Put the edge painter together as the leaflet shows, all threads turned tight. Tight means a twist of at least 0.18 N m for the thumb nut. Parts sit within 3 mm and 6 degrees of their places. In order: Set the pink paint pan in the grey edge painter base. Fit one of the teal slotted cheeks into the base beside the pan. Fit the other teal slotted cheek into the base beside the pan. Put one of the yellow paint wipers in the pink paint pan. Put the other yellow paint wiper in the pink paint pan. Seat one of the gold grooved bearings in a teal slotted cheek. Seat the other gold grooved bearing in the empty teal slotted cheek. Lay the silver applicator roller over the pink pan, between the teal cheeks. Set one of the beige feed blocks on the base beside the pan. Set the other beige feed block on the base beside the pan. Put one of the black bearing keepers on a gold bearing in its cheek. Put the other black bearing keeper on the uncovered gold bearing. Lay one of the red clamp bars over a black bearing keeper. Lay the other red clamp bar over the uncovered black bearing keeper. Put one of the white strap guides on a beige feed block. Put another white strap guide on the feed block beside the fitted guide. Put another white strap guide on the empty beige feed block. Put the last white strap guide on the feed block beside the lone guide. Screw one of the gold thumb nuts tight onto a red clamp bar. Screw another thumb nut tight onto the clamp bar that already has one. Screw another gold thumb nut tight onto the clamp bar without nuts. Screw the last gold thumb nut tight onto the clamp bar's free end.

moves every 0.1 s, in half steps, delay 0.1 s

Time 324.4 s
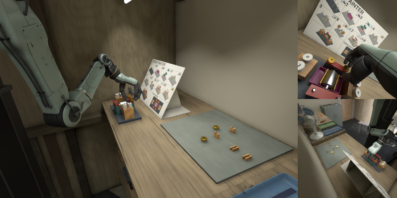C522 R468589476503600502595496530038t518527648i531584650m508584649r487549573e417564384

R500500500t501500501m500502501r500499506
Rm500498501
hold
Rt501500500m500499500r500500501
hold
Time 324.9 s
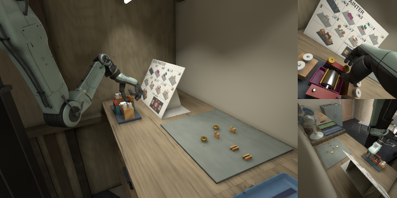C522 R468589476503600502595496530040t520526649i531586650m508586650r487548580e417564384

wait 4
R500496500
R500486500
R500476500
R509470490
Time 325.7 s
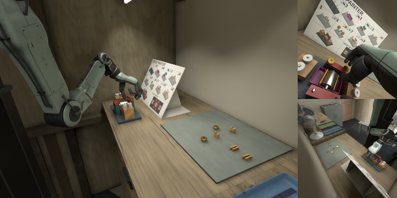C522 R468586476503600502595496530040t520526649i531586650m508586650r487548580e418564385

R522468478
R542476455499498502500
R561486434
R575496423500496500500
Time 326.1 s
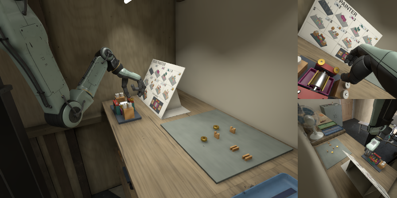C522 R476580467502600502595497531040t520526649i531586650m508586650r487548580e419565382

R580504421498496499500
R582508423498496499500
R584510428500496500500
R588512430500496500500
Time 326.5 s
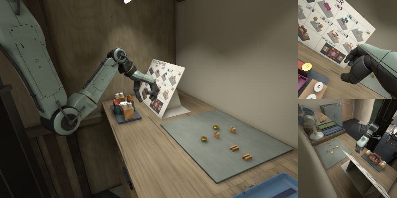C522 R495582450501600501594498535040t520526649i531586650m508586650r487548580e420565375

R589514432498496499500
R594514438
R596514443499498497500
R599512448501496498500
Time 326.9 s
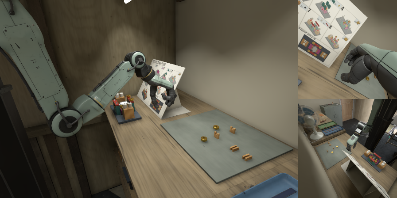C522 R515585435501600501593499538040t520526649i531586650m508586650r487548580e425565374

R602512451500496500500
R604512458498496499500
R607512463498496499500
R607514467
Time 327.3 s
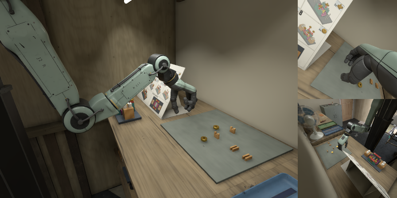C522 R538588425499600501591500541041t520526649i531586650m508586650r487548580e439562377

R607516469501496498500
R603522472
R598526475499496497500
R579530483
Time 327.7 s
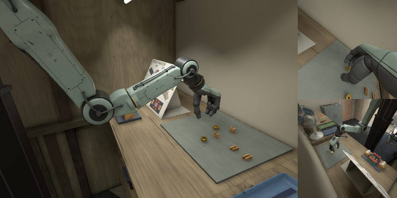C522 R561593419499600500590501544041t520526649i531586650m508586650r487548580e456555378

R558534489
R530532497501500498500
R510526501
hold
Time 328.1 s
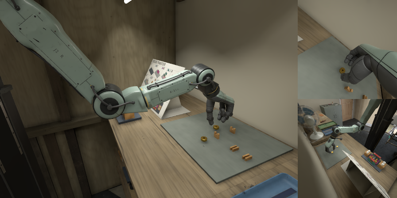C522 R569599417499600501590500545041t520526649i531586650m508586650r487548580e462552378

R497506503
hold
hold
hold
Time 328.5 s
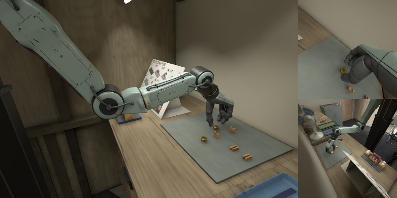C522 R569600417500600501590500545041t520526649i531586650m508586650r487548580e462553378

R502506501t500501500m500499500
R502514501t500505500i500496500m500495500
R500522500
R500526500t500505500i500496500m500495500
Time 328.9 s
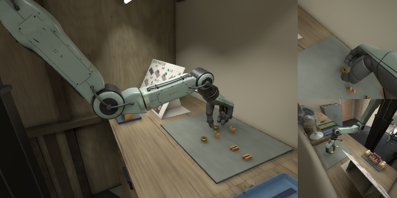C522 R569603417500600500590500545033t520530649i531583650m508582650r487548580e462553378

R500520500t500504500i500496500m500495500
R500512500t500504500i500496500m500495500
Rt500504500i500496500m500495500
Rt500504500i500495500m500495500
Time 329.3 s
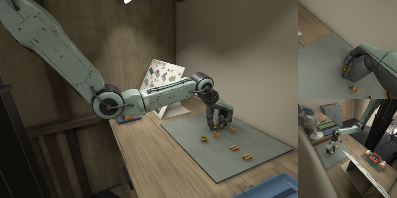C522 R569606417500600501590500545025t520534649i531579650m508577650r487548580e461553378

Rt500505500i500496500m500495500
Rt499500500i500495500m500499500
Ri500495500
Ri500495500
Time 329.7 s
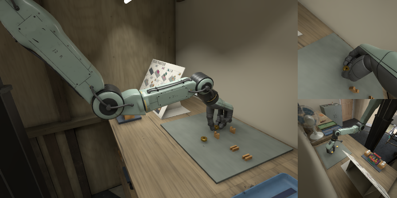C522 R569606417500600500590500545019t520535649i531572650m508574650r487548580e461553378

Ri500495500
Rt500505499i499499500m500497499
Rt501512498i499497499m500494498r500500497
Rt502516496i499496498m500493497r500500496
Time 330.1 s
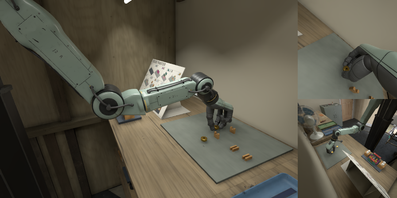C522 R569606417500600500590500545017t519536649i531571650m508573650r487548579e461553378

Ri499494497
Rt501515495m499493497r500500497
Rr500500497
Ri499493498m500492497r500500497
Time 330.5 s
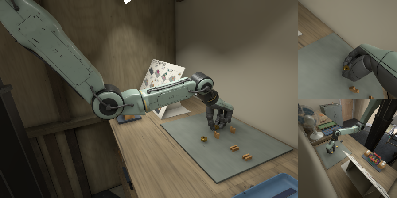C522 R569606417500600500590500545015t520538648i531571650m508573650r487548574e461553378

Rr500501497
Rr500501497
hold
R501500498m499492497r500501497
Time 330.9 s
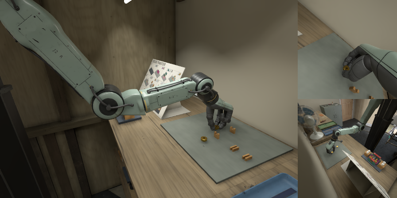C522 R569606417500600500590500545015t520538648i531571650m508573650r487549571e461553378

hold
hold
Rr500502498
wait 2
R498486499
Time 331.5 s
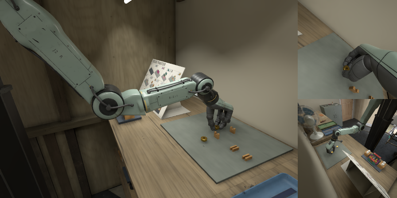C522 R569606417500600501590500545015t520538648i531571650m508573650r486552567e461553378

R493472502500498500500
R468460513500490500500
R440454523500484500500
R414458531500478500500
